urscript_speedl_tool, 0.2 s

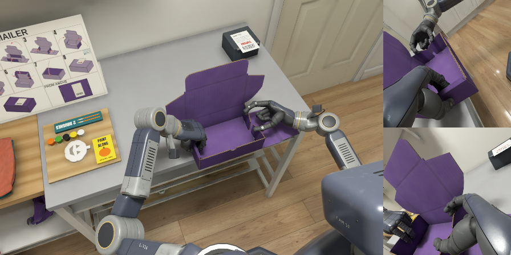R 186 837 587, -92 20 -33, -36 -9 93, 57, tips 17 12 124, 23 84 125, 8 83 125, -10 41 64, -22 40 59. L -11 865 496, 0 100 1, -93 0 -36, 4, tips 15 -38 123, 23 -57 124, 6 -57 124, -10 -43 58, -22 -41 53. Base. Camera 1715, -2 83 56, 100 2 0

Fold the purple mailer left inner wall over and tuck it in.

speedl(in_tool([0.000, 0.000, 0.000, 0.00, 0.00, 0.00]), a=5) # right
rq_move(98) # right
set_thumb([0.000, 0.000, 0.000]) # right
set_index([0.000, 0.000, 0.000]) # right
set_middle([0.000, 0.000, 0.000]) # right
set_ring([0.000, 0.000, 0.000]) # right
set_little([0.000, 0.000, 0.000]) # right
speedl(in_tool([0.000, 0.000, 0.000, 0.00, 0.00, 0.00]), a=5) # left
rq_move(255) # left
set_thumb([0.003, -0.022, -0.011]) # left
set_index([-0.003, 0.017, -0.004]) # left
set_middle([0.001, 0.013, -0.005]) # left
set_ring([0.000, -0.002, -0.006]) # left
set_little([-0.002, -0.002, -0.007]) # left
set_base([0.000, 0.000, 0.00])
